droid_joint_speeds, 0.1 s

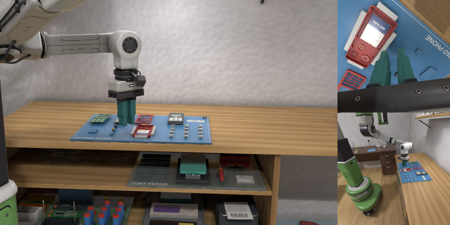R joints -77 65 103 117 -62 -90 -106, 659 70 44, 0 0 -100, -89 46 0, 17. Torso joints 447. Base. Camera -453 -466 366, 91 33 -23, 34 -94 1

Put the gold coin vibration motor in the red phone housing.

[-0.27, -0.15, -0.14, -0.02, 0.07, -0.17, -0.97, 0.82, -0.009, 0.000, 0.000, 0.00]
